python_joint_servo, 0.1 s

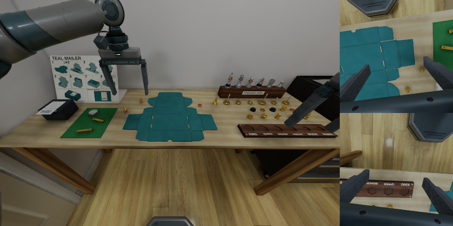R joints 6 112 11 119 -59 90 -145, 397 -466 179, 3 9 -100, 7 99 9, 128. L joints 114 35 -89 98 112 -102 66, 572 169 206, 0 0 -100, 0 100 0, 128. Torso joints 577. Base. Head 0 40. Camera 139 -1 452, 76 0 -65, 0 -100 0
right.servo_j([0.107, 1.951, 0.198, 2.077, -1.030, 1.572, -2.529])
right.gripper.move(0.128)
left.servo_j([1.997, 0.605, -1.551, 1.712, 1.960, -1.774, 1.152])
left.gripper.move(0.128)
torso.move(0.577)
base.move(0.000, 0.000, 0.000)
head.move(-0.001, 0.701)

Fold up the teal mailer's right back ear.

right.servo_j([0.190, 1.896, 0.129, 2.075, -1.015, 1.573, -2.501])
head.move(-0.002, 0.700)
